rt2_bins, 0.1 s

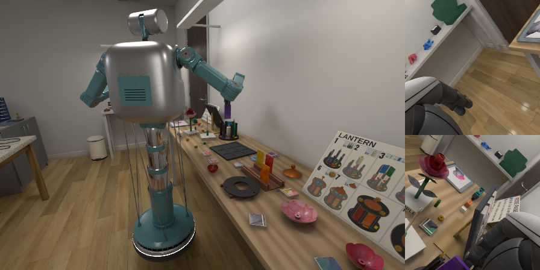R 334 -448 276, 0 2 -100, 84 54 2, 0, tips 15 39 124, 21 53 125, 3 52 125. L 396 391 243, 0 0 -100, -96 -27 0, 96, tips 15 12 123, 21 -106 124, 4 -106 125. Base. Camera -1063 -521 499, 93 18 -31, 18 -98 -3

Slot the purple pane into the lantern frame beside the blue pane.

0 144 134 130 127 127 145 254 128 128 128 128 128 128 128 128 128 128 128 128 128 128 128 0 128 128 128 128 128 128 128 128 128 128 128 128
